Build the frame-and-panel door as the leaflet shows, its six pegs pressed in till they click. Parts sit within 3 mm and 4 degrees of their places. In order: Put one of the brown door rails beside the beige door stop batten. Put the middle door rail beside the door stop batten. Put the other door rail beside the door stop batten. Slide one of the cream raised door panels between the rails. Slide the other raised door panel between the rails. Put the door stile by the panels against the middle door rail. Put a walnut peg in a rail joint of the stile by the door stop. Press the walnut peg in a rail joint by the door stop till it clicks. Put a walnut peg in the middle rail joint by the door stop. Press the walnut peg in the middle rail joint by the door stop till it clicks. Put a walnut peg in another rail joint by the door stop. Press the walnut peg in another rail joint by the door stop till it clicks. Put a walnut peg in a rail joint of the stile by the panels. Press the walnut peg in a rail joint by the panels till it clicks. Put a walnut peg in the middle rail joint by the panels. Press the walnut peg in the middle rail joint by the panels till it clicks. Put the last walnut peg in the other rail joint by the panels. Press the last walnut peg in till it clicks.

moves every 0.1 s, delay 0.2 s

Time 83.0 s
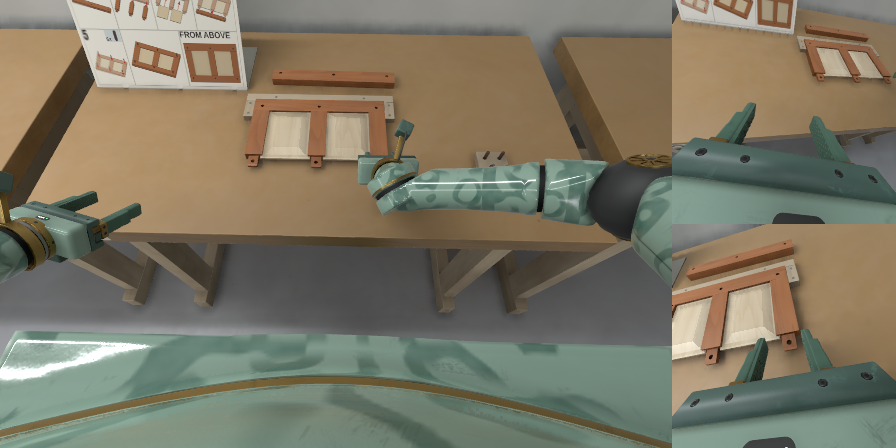C562 R521639365501559581600500499048e581575296 L399618320523557579596500472076e358537232

hold
hold
hold
hold
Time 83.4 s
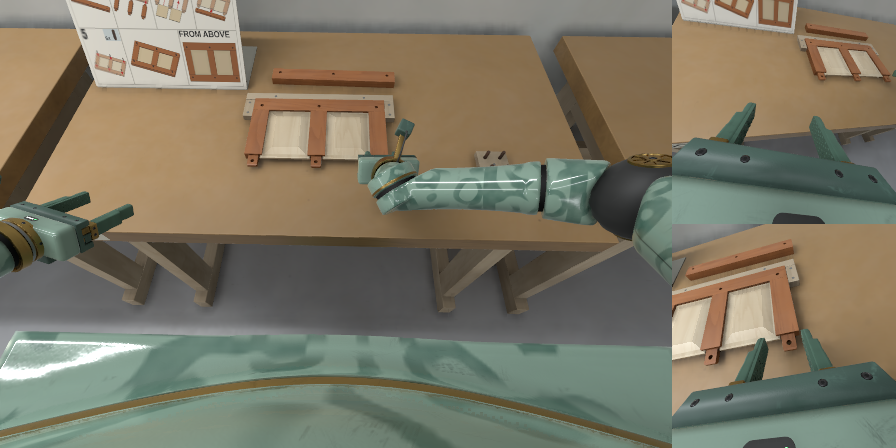C562 R521639365501559581600500499048e581575296 L399617320523558578596500472076e358537231

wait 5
R501510505
R502520510501501500500
R502525510
R501523506
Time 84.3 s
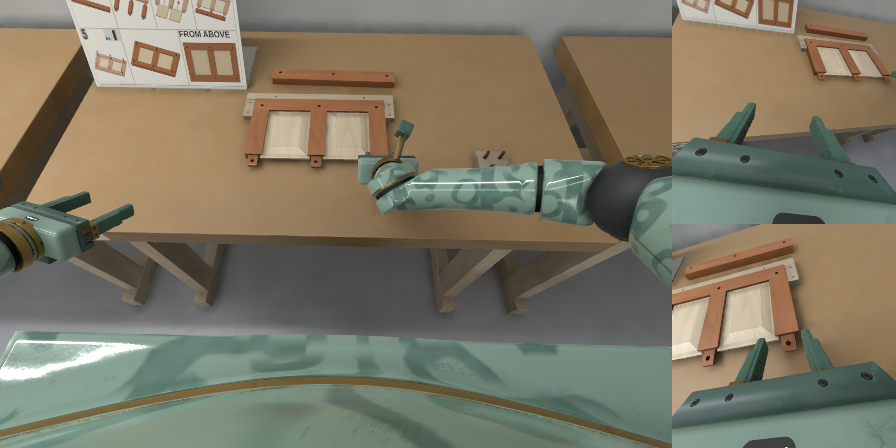C562 R521643367501559581600500498048e578576296 L399617320523558579596500472076e358537231

R501513503
hold
hold
hold
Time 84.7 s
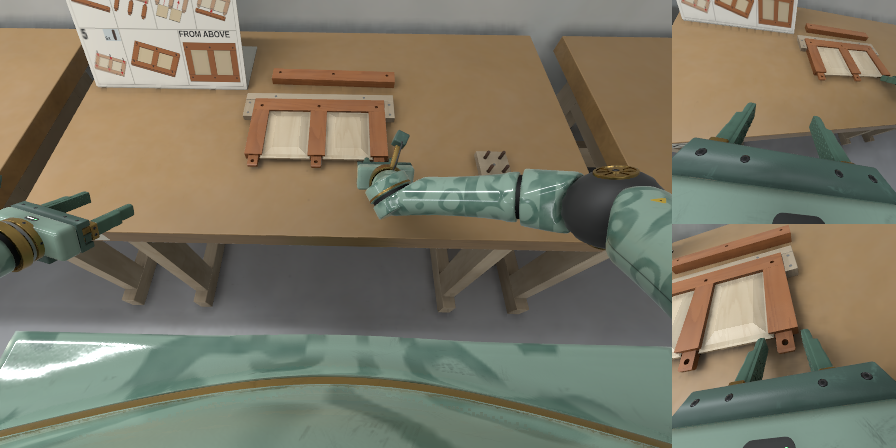C562 R522649369501558581600500498048e575579295 L399617320523558578596500472076e358537231

R500500500500500500460
R500500500500500500460e497497502
R499500499500500500460
R499499500500500500477
R500500500
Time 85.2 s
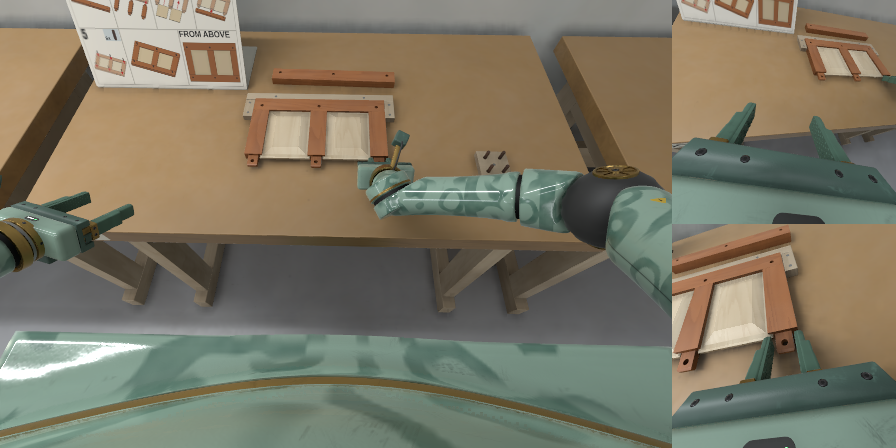C562 R522649369501558581600500498023e574578295 L399618320523558579596500472076e358537231

hold
R500500499500500500517
hold
hold
